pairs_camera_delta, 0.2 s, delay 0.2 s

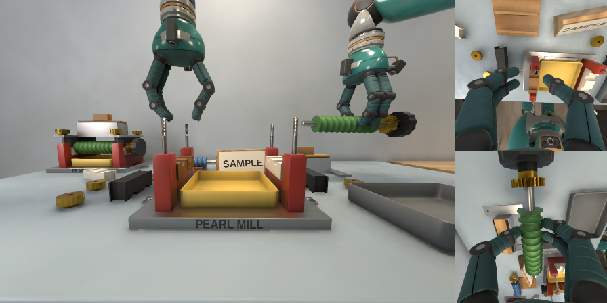R 302 -72 351, -1 99 10, -1 10 -100, 31, tips 0 -24 144, 12 24 146, -12 24 146. L -87 -73 283, 0 99 11, 100 0 -1, 38, tips 0 28 146, 12 -27 147, -12 -27 147. Base. Head 1 6. Camera 106, 0 -99 -10

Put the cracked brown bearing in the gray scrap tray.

R: position x=+0 y=-2 z=+0 grip=-15 thumb thumb_x=+0 thumb_y=+40 thumb_z=-23 index index_x=+0 index_y=-33 index_z=-15 middle middle_x=+0 middle_y=-33 middle_z=-14 | L: position x=+9 y=+36 z=-44 rotation rx=-0.5 ry=+0.5 rz=+0.1 grip=+1 thumb thumb_x=+0 thumb_y=+1 thumb_z=+0 index index_x=+0 index_y=+0 index_z=+0 middle middle_x=+0 middle_y=+0 middle_z=+0 | base forward=+0 left=+0 turn_left=+0.0 | head pan=-0.2 tilt=+0.0
